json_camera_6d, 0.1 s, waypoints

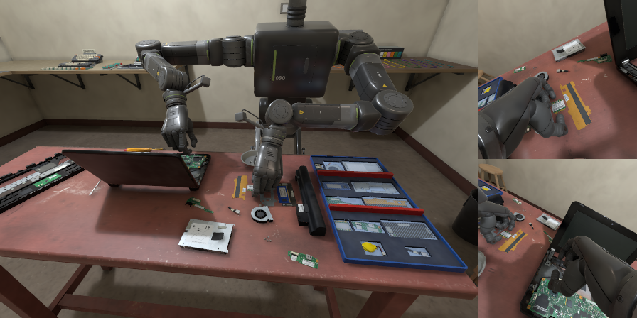R -139 -22 636, 28 85 44, -8 48 -87, 14, tips 17 27 106, 17 67 107, 6 43 74, -10 40 66, -21 39 60. L 41 87 610, -23 80 55, 8 -55 83, 22, tips 17 -21 106, 17 -73 107, 6 -43 74, -10 -40 66, -21 -39 60. Base. Camera 399, -2 -84 -54
{"right": {"position": [-0.139, -0.022, 0.636], "rotation": [0.958, -0.205, -0.202, -0.082, 0.479, -0.874], "gripper": 0.014, "thumb": [0.017, 0.027, 0.106], "index": [0.017, 0.067, 0.107], "middle": [0.006, 0.043, 0.074], "ring": [-0.010, 0.040, 0.066], "little": [-0.021, 0.039, 0.060]}, "left": {"position": [0.041, 0.087, 0.610], "rotation": [-0.969, -0.239, -0.066, 0.078, -0.546, 0.834], "gripper": 0.022, "thumb": [0.017, -0.021, 0.106], "index": [0.017, -0.073, 0.107], "middle": [0.006, -0.043, 0.074], "ring": [-0.010, -0.040, 0.066], "little": [-0.021, -0.039, 0.060]}, "base": [0.000, 0.000, 0.000]}

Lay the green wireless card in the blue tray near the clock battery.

{"right": {"position": [-0.140, -0.023, 0.636], "rotation": [0.956, -0.207, -0.206, -0.083, 0.484, -0.871], "gripper": 0.013, "thumb": [0.017, 0.027, 0.106], "index": [0.017, 0.067, 0.108], "middle": [0.006, 0.044, 0.073], "ring": [-0.010, 0.041, 0.065], "little": [-0.021, 0.039, 0.060]}, "left": {"position": [0.042, 0.088, 0.610], "rotation": [-0.969, -0.242, -0.054, 0.088, -0.539, 0.838], "gripper": 0.015, "thumb": [0.017, -0.026, 0.106], "index": [0.017, -0.066, 0.107], "middle": [0.006, -0.043, 0.074], "ring": [-0.010, -0.040, 0.066], "little": [-0.021, -0.039, 0.060]}, "base": [0.000, 0.000, 0.000]}
